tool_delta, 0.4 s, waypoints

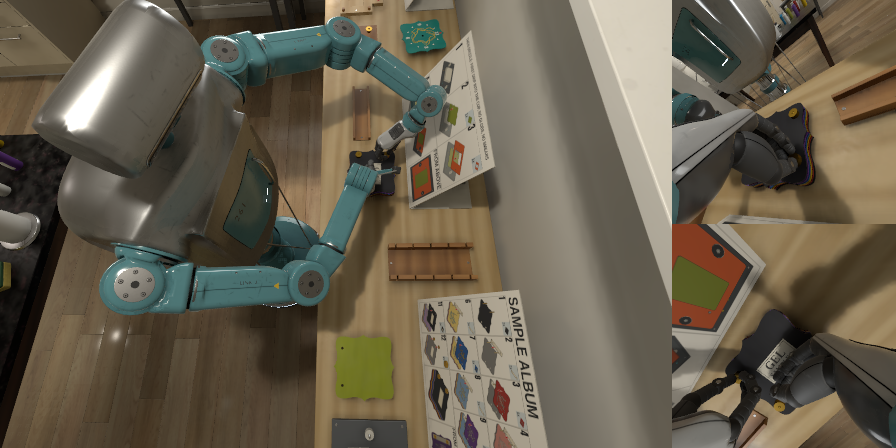R 54 837 468, 14 39 91, -6 92 -39, 5, tips 15 36 124, 21 57 125, 4 56 125. L 110 852 520, 1 100 0, 90 -1 43, 4, tips 17 -40 122, 24 -60 125, 6 -58 124. Base. Camera 1718, -6 95 32, 100 6 0

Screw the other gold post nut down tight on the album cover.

R501513504502500499508t499500500i500500500m500515503 L501499512501500561496t499498500i500502499m500502499 B500500500
